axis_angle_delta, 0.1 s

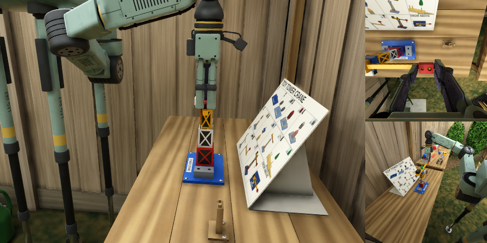R 671 -290 1012, 0 0 -100, 19 -98 0, 38. Base. Camera 813 -946 1173, -28 91 -31, 96 29 1

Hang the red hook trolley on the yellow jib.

rotation: 0.03 -0.02 1.00 0.2; gripper: 4.6
base: 0.0 0.0 0.0
